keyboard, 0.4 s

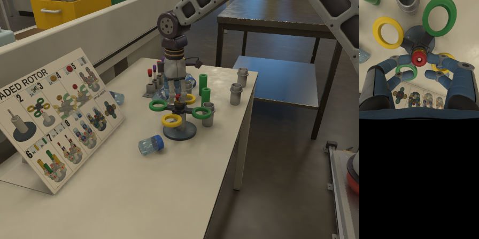R -18 472 899, -1 100 0, 21 0 -98, 25, tips 18 -20 131, 18 21 131, -18 19 131, -18 -19 131. Base. Camera 601, 0 52 85, 100 0 0

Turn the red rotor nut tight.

> d3 s6 q22 thumb 0 -1 0 index 0 1 0 middle 0 -6 0 ring 0 6 0
